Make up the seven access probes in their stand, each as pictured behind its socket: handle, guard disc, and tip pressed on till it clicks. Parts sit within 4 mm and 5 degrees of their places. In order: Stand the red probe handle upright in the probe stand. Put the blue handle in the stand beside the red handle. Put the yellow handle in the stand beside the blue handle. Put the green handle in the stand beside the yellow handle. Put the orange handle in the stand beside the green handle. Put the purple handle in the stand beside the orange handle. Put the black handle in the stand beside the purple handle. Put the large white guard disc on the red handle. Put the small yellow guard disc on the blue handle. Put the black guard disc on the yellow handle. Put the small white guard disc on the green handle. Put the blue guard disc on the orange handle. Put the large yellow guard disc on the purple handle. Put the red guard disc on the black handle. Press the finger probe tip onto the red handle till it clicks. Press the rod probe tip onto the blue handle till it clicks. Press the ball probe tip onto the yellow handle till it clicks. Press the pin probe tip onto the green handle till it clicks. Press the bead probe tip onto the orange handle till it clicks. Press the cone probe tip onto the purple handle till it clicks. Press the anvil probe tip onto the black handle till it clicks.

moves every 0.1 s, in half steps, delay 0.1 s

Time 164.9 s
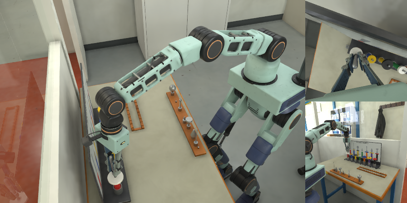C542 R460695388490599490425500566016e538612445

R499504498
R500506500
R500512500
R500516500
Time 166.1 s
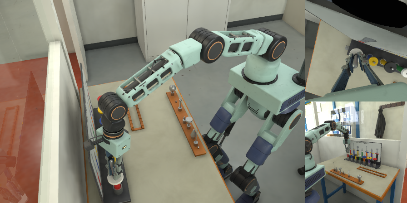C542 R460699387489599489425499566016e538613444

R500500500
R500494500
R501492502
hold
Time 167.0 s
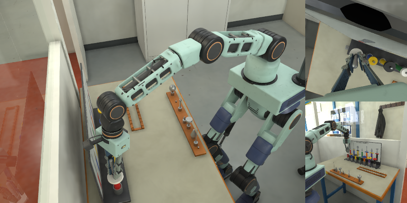C542 R460698388490599490425499566016e538613444

hold
hold
R500500500500500500512
hold
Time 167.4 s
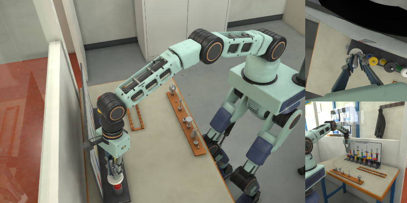C542 R460699388490599490425499566017e538613444

hold
hold
R506498505
R512490513
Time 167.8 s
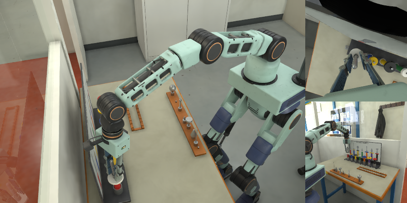C542 R460699388490599490425499566029e538613444

R523480526498498501500
R537476537500494500500
R553476548500484500500
R571480557500472500500
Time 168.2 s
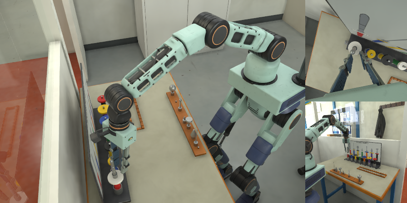C542 R465696393490599489424499565028e541602448

R581482564502464499500
R589486564502462499500
R588492560501462497500
R591496561503462497500
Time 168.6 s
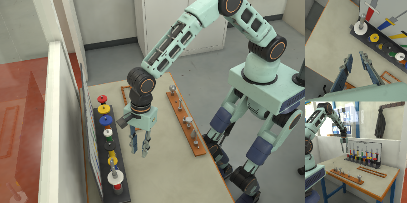C542 R484692407491599487409498541028e551582459

R588498560503462497500
R592498559501460497500
R590498560501460497500
R590500558501462497500
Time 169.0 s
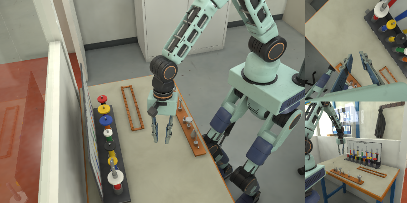C542 R504691420496599486401497513028e561570471

R590504558501462497500
R590504558501462497500
R585506555503464497500
R576508547501468497500
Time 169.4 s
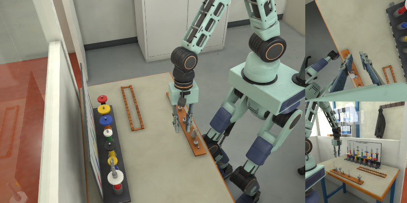C542 R523692432500599486401498484028e571562480

R562512537501476497500
R547514529502486499500
R531518518502492499500
R513518508
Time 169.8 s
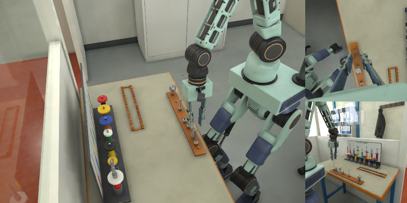C542 R536694439502599487405498469028e579558484

R503514501
hold
R500502500
hold
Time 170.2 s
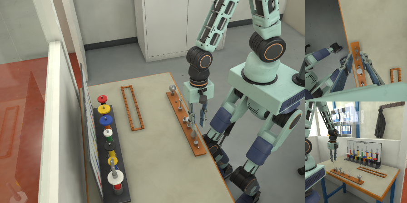C542 R537697440502599487405498468028e578559484

hold
R500512500499500498500
R500526500
R497550499
R499570498
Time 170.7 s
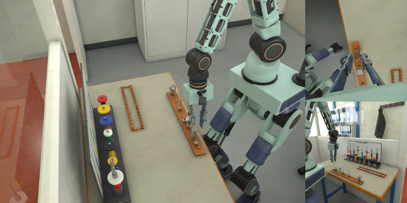C542 R537699440503599487405499468028e575560483

R500578500
R500572500
R500560500498500501500
R500546500
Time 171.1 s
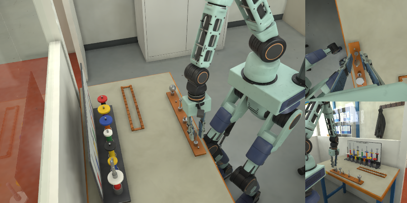C542 R536715440504599487405500468028e561568478

R501532502
R500518500
R500508500
hold
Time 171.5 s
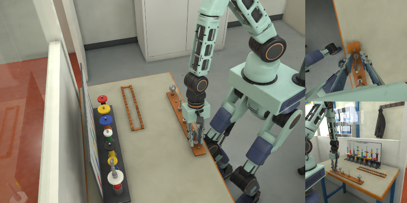C542 R536723440504599486405499468028e555572476

hold
hold
R500500500500500500471
hold
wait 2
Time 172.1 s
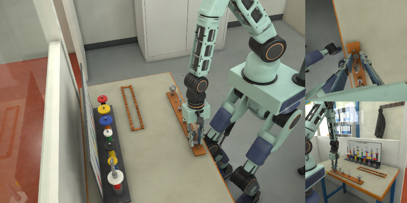C542 R536723440504599486405499468022e554573475

hold
hold
hold
hold
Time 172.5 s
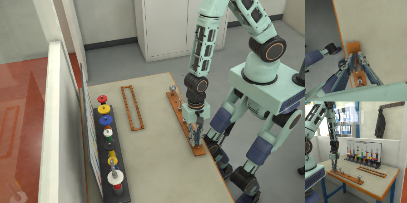C542 R536723440504599486405499468016e554573475

R500486500
R497470499500502500500
R482452491500508500500e535474506
R463444482502516499500
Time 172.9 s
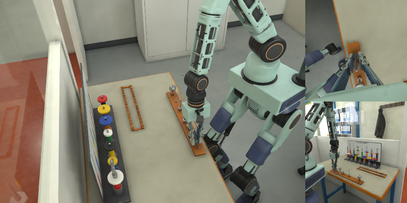C542 R536720440503599486405499469016e557571477

R438444471502526499500
R420448465502534499500
R410456461502538499500
R408462460501538502500
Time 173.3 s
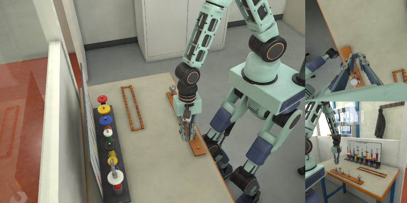C542 R524708434501599487401500487016e562567475

R405466457501538502500
R403468457501538502500
R403472457499538503500
R399474454499538503500
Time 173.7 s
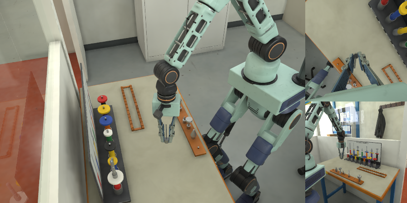C542 R506701427498599488401500512016e559571469

R402476455499536503500
R400478456499536503500
R398478457499536503500
R400482456499536503500
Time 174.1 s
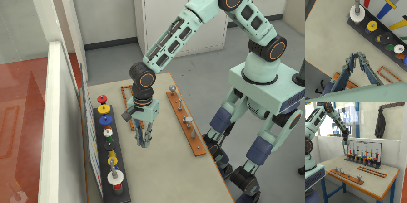C542 R481695416494599489409500542016e551580461

R409486457497532503500
R419492463497526503500
R435498472499518504500
R455506478499508503500
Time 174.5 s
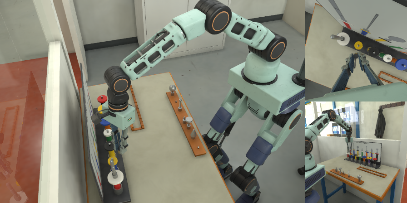C542 R462691408491599490422500563016e542595454

R476510489
R491514499
hold
R500502500
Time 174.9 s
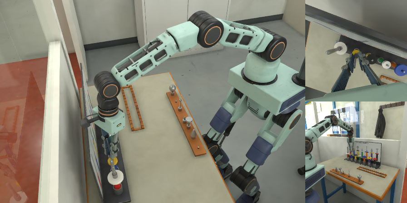C542 R455694405490599490425499566016e538603452

hold
hold
R500506500
R502512499502502499500
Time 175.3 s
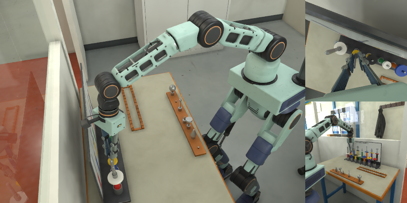C542 R455694405490599489424499566016e538603452

R502516499
R499518498
R498522501
R500526500
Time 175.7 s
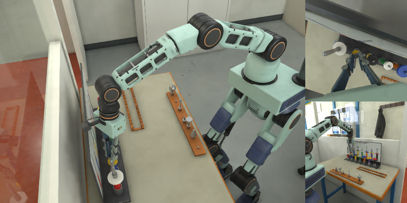C542 R456697405490599490425499566016e537605451

R501528502
R501532502
R501532502
R501530502502500499500
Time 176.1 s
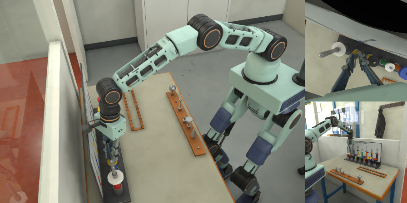C542 R455699405489599490425499566016e537605451

R503522501
R501510502
R500502500
R500494500
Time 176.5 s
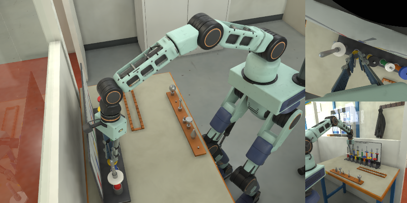C542 R455699405489599490425498566016e537605451

R501492502
hold
hold
hold
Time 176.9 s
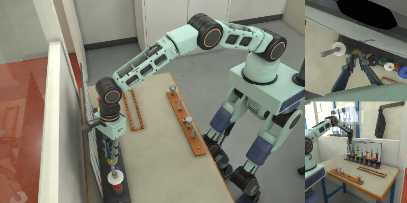C542 R455698405489599490425499566016e537604451

R500504500
R500506500
hold
R500500500
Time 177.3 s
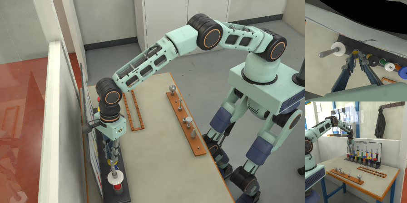C542 R455699405490599490425499566016e537605451

hold
hold
R500500500500500500529
hold
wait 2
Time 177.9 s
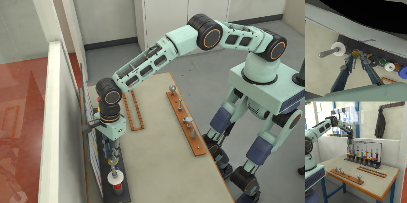C542 R455699405490599490425499566030e537605451

hold
hold
R506498505
R512492513
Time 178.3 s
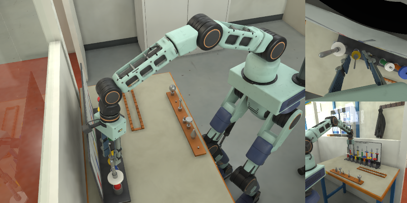C542 R456699405490599490425499566046e537605451

R519484527
R528484542
R536486560
R544490580501498497500
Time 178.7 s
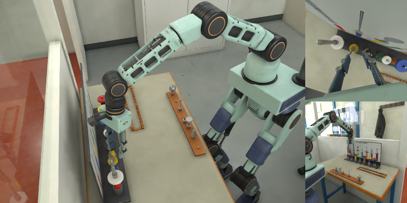C542 R461696412489599490425498566046e540597454

R549494596501494497500
R550498598501492497500
R550500599502490499500
R551500601502490499500
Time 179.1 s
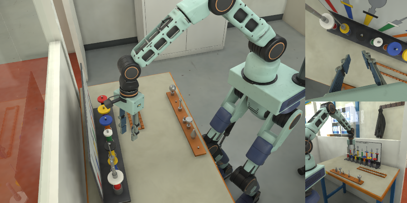C542 R471695432490599490422499563046e547582465

R551500601501492497500
R550502599501494497500
R548502600501494497500
R548502600
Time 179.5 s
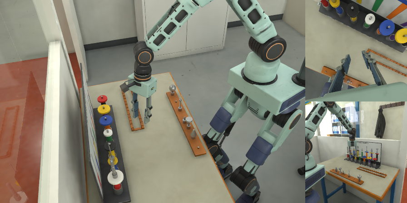C542 R482696454491599490419498558046e554572477

R548504600499496498500
R550506598
R548506600
R548506600
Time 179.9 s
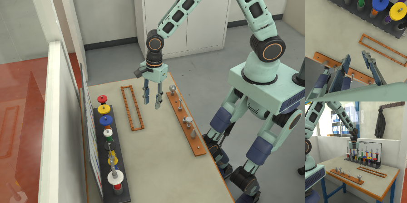C542 R493697476491599489417499556046e561566488

R549506602500502500500
R548508600500504500500
R548510598500504500500
R547512596502506499500
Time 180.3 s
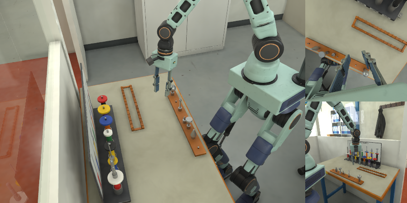C542 R504698498491599489418499557046e567563498

R544512593502508499500
R541514583499510498500
R532516568499510498500
R525520551502512499500
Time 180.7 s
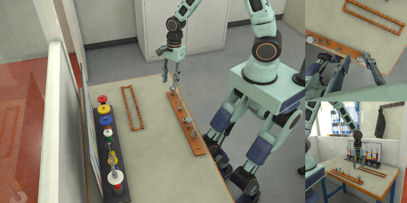C542 R514701517490599489422499562046e571562506

R516522531502510499500
R506520513e487508504
R499514503e487506498
Re493504498
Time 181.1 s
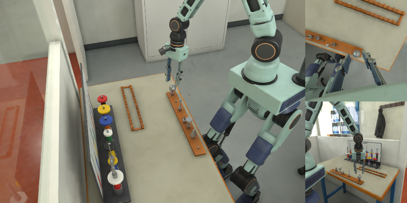C542 R517705522490599490425499566046e569564509

R500502500
hold
hold
R500512500
R501528502
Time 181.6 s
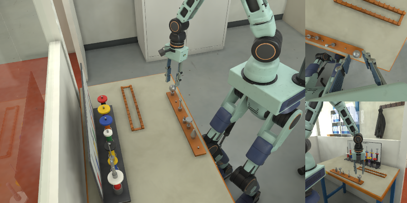C542 R516706522490599490425499566046e568564509

R501542502
R500544500
R500534500
R500520500501500502500
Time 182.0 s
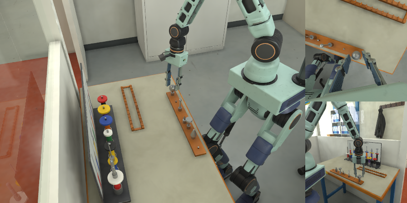C542 R517714523490599490425499566046e563568513

R500510500
hold
hold
hold
